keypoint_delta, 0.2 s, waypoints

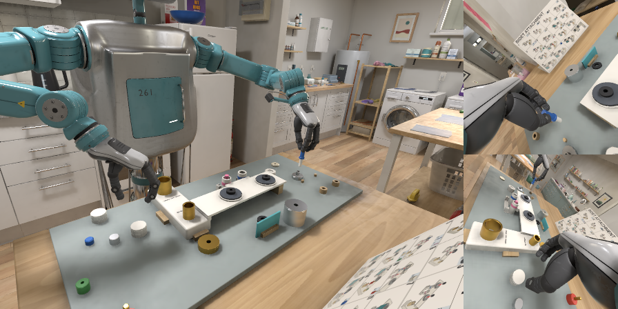R -203 314 490, 2 100 0, 100 -2 0, 48, tips 15 15 125, 24 78 126, 6 78 126. L 242 278 748, 3 100 -4, -47 5 88, 5, tips 15 -34 124, 24 -54 125, 6 -55 126. Base. Camera 436, 2 39 92, 100 -5 0

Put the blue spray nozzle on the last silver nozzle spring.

R500500500496500500505500500t500500500i500500500m500500500 L447494491500501497495501505t500493498i499503499m500503498 B500500500
